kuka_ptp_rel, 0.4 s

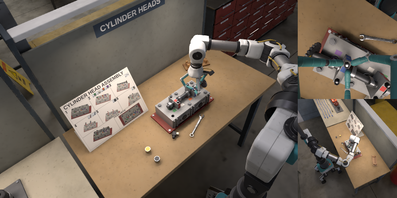R joints 55 57 -54 99 -107 97 135, 497 -285 956, 0 1 -100, 17 98 1, 22, tips 0 -17 167, 15 8 168, -15 9 168. Torso joints 440. Base. Camera 7 499 1952, 50 -44 -75, -74 -67 -10

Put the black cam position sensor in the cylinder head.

PTP_REL {A1 0.47, A2 0.18, A3 0.25, A4 0.20, A5 0.41, A6 0.62, A7 0.02}
GRIP(26.3)
SET_thumb({thumb_x 0.0, thumb_y -3.0, thumb_z 1.2})
SET_index({index_x 3.0, index_y 1.9, index_z 0.1})
SET_middle({middle_x -3.5, middle_y 0.5, middle_z 0.2})
